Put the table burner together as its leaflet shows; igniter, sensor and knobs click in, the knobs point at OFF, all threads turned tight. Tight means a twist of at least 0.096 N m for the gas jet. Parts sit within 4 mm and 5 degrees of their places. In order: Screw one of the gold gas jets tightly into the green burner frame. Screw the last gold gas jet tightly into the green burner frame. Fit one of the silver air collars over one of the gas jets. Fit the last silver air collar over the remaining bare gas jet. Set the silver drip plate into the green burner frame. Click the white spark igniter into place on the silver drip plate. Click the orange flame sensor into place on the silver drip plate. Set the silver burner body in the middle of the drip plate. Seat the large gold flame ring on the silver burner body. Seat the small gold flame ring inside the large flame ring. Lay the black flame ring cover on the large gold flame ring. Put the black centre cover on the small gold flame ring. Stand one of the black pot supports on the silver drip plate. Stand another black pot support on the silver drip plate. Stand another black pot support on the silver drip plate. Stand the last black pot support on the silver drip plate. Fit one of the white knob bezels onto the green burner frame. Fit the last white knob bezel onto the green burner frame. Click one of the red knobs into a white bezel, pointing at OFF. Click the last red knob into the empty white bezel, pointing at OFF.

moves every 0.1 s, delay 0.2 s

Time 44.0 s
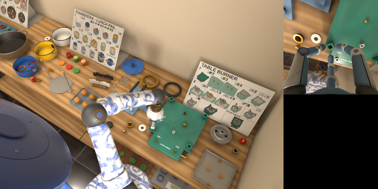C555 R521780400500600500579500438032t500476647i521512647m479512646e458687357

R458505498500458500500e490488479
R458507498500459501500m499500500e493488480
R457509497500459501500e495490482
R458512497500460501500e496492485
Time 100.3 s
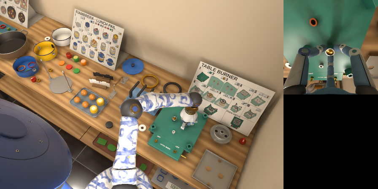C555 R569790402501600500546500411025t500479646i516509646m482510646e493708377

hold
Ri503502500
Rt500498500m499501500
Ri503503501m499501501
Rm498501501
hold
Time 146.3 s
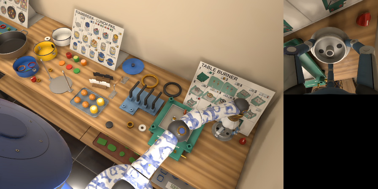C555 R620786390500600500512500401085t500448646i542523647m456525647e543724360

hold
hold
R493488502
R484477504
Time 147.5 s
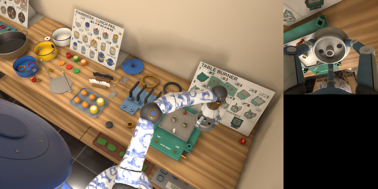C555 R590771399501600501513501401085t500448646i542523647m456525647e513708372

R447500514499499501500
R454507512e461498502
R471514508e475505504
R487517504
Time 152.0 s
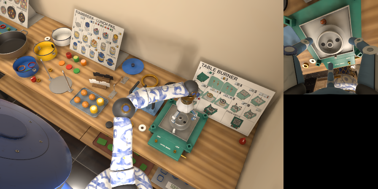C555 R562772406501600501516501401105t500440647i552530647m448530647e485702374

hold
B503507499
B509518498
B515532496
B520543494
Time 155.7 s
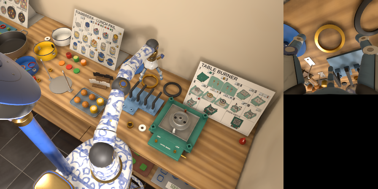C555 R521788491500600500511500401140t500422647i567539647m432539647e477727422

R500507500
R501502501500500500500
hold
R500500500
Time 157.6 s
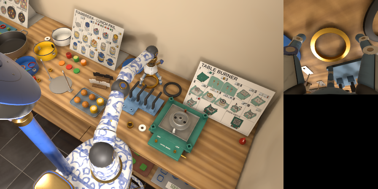C555 R521799491500600500510500401140t500422647i567539647m432539647e476732423

hold
hold
Rt500504500i498499500m502499500
Rt500510500i493496500m506497500
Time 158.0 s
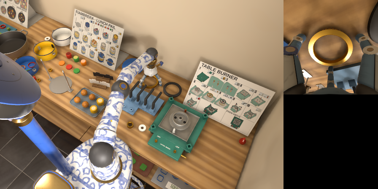C555 R521803491500600500510500401140t500422647i567539647m432539647e476734423

Rt500512500i490495500m509495500
Rt500510500i491495500m509495500
Ri491495499m509495499
Ri491495499m509495499
Rt500495500i499499500m499500500
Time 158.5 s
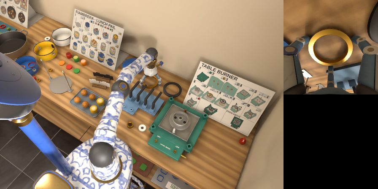C555 R521803491500600500510500401119t500434647i558534647m441534647e476734423

Rt500500501i495497501m505497501
Rt500506502i489494502m511494502
Rt500509501i485492501m515492501
Rt500509501i482490500m518490500
Rt500512500
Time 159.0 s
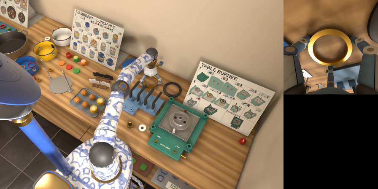C555 R521803491500600500510500401111t500434648i554530647m445531647e476734423

R500499500
R500493500m517491500
R500486500
R500481500
R500479499
R500486499
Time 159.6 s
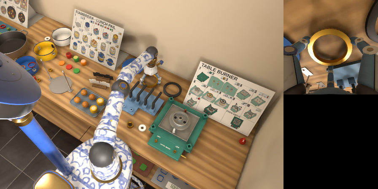C555 R521799492500600500510500401111t500435647i554530647m445531647e476733423

hold
R500498500
hold
hold
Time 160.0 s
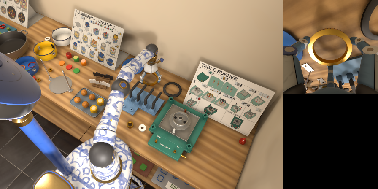C555 R521795491500600500510500401111t500435647i554530647m445531647e477730422

hold
R500487500
R501474499
R502463496
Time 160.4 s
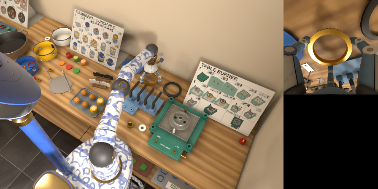C555 R521795491500600500510500401111t500435647i554530647m445531647e477730422

R504460491e500482498
R509461481
R514466470
R518474461500499501500i482492500
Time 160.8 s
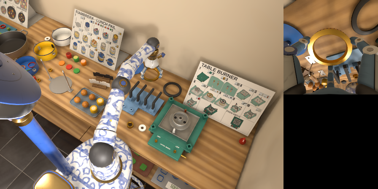C555 R522780489500600500510500401111t500434647i554530647m445531647e478724421

R520479457
R522484455e485480494
R522487454
R523490454
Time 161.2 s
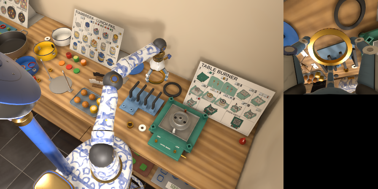C555 R530770473499600501511501401111t500435647i554531647m445531647e469712419

R523492453
R523494452
R523495453e504489493
R524496453e507491494
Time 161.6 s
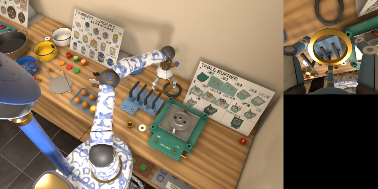C555 R539766454499600501511501401111t500435647i553531647m445531647e466705416

R524498453e509492494
R523500453e511491494
R523502452i485491500m516489500e514493494
R523503453500500500500e516494494
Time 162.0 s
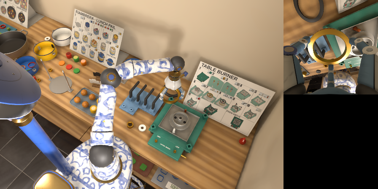C555 R548765434500600500511500401111t500434647i552531647m446532647e468700413

R523506454
R521511458
R518515463
R512518476
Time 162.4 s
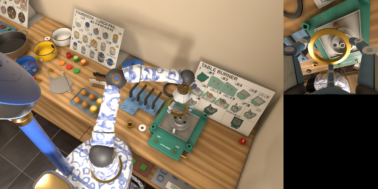C555 R558768414499600501511501401111t500434647i552531647m446532647e475697410

R506518488m516488500
R501513497
R500506499
R500501500
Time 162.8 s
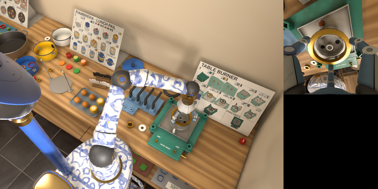C555 R562775406499600500511500401111t500434647i552531647m446532647e481698409

R500500500
Ri486491499m515488500
hold
hold
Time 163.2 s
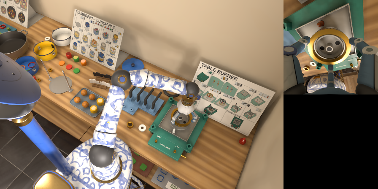C555 R562777406499600500511500401111t500434647i552531647m445532647e481699410

R498500500498500499500
R496502500497500498500
R496507500
R499511499i487491500m515488500e499510506
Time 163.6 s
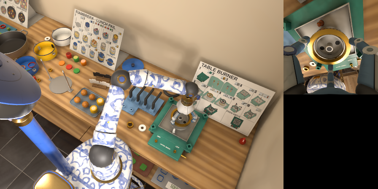C555 R561777406500600498511498401111t500433647i552530647m445531647e480699410

R501512500499500500500e501510505
R500510500
hold
hold
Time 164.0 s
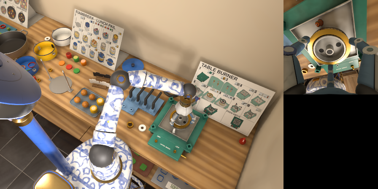C555 R561782406501600496511496401111t500433647i552530647m445531647e479702412

R500500500i488491500
hold
R500501500t500510501i491493500m511491500
Rt500503500i497498500m504497500
Rt500499500i500501500m499500500
Rt500499500i501501500m499501500
Rt500498500i502501500m498501500
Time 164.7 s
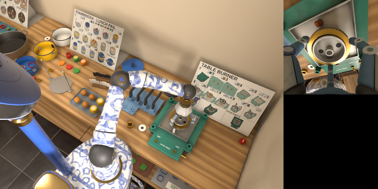C555 R561782405501600497511496401113t500431646i553530647m444531647e479703412

Rt500498500i502501500
Rt500496500i506503500m495503500
Ri508505500m494504500
Rt500499500i507504500m496503500
hold
Rm500501500
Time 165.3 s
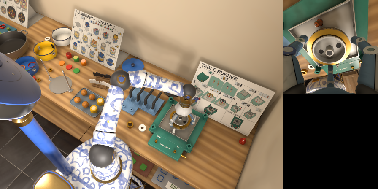C555 R561783405501600496511496401124t500427646i558534647m439534647e479703413

hold
Rt500501500
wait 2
R500489500
R500479500
R499475500
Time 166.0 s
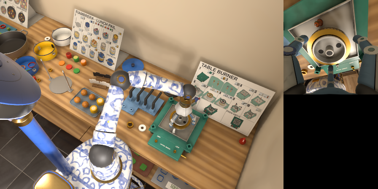C555 R561783405501600496511496401128t500428646i562536647m438536647e479703413

R500478499
R500486500
hold
R500499500
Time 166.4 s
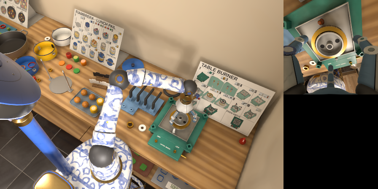C555 R561774405501600496511496401128t500428646i562536647m438536647e478699410

hold
hold
B498494500
B494484500
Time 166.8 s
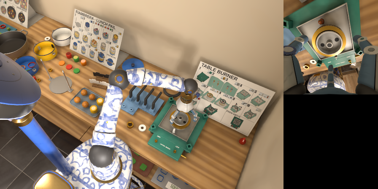C555 R561772405501600496511496401128t500428646i562536647m438536647e478698410

B491473500
B488465500
B486459500
B484457500
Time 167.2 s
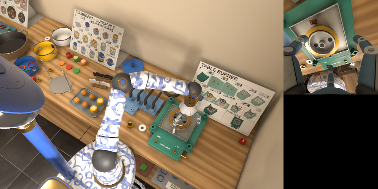C555 R566772399501600496511496401128t500428646i562536647m438536647e482698405

B485459500
B487464500
B490472500
B494482500
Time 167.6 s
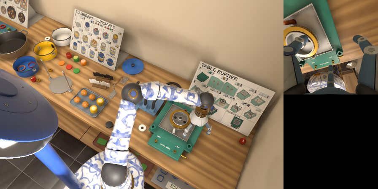C555 R577772384501600496511496401128t500428646i562536647m438536647e493698391

hold
hold
hold
hold
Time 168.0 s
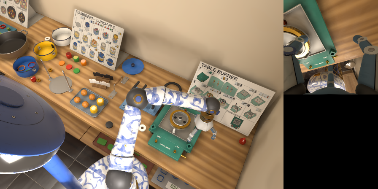C555 R581772379501600496511496401128t500428646i562536647m438536647e499698384

hold
hold
R490492503t500502501i499499500m501499500
R479485506500499500500t500504501i496498501m504498501
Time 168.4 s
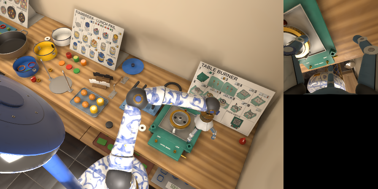C555 R581772379501600496511496401128t500428646i562536647m438536647e499698384

R467487509t500507502i491495502m509495502
R461493510500499501500t500504500i497498500m503498500
R458499512500499501500i498499499m502499499e461494499
R458501512500498501500t500503499i498499499m503499499e461497499
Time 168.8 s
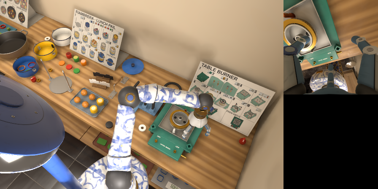C555 R571768382502600497512497401116t500433648i557533648m443533648e491694383

R457503512t500507499m502499499e461498497
R457504512500499501500t500504500i495497500m505497500e462498495
R458505512500499501500t500507500e463499493
R458507512500498501500t500504500i495497500m506496500e464500492
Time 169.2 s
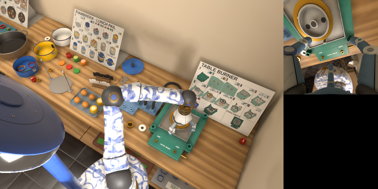C555 R554768388501600497514497401109t500439647i555532647m446532647e474692382

R458508512500498501500t500508500m504498500e465502491
R457508512t500507500i495497500m505497500e465503490
R457509512500499501500t500507500i492495500m504498500e466504489
R458510512501498501500t500506500i494497500m506496500e467505488
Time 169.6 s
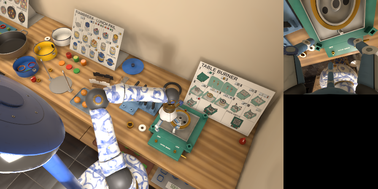C555 R536771393501600498516498401096t500445647i550529647m451528647e458692379

R458511512t500505500i492495500m509495500
R458511512500499501500t500507500m506497500
R457512512500499501500t500504500m504498500
R457514512500498501500t500505500i496498500m504497500
